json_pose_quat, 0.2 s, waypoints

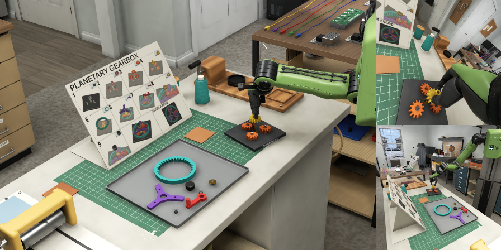R 443 -440 90, -1 0 -100, 38 -93 0, 5, tips 17 32 125, 17 60 126, 6 45 63, -10 43 55. Base. Camera 152 1208 1060, 26 -82 -52, -96 -27 -6
{"arm": {"position": [0.443, -0.440, 0.090], "rotation": [0.000, 0.981, 0.193, -0.007], "gripper": 0.005, "thumb": [0.017, 0.032, 0.125], "index": [0.017, 0.060, 0.126], "middle": [0.006, 0.045, 0.063], "ring": [-0.010, 0.043, 0.055]}, "base": [0.000, 0.000, 0.000]}

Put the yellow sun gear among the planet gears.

{"arm": {"position": [0.443, -0.440, 0.079], "rotation": [0.000, 0.977, 0.215, -0.007], "gripper": 0.000, "thumb": [0.019, 0.051, 0.119], "index": [0.019, 0.043, 0.120], "middle": [0.006, 0.044, 0.063]}}
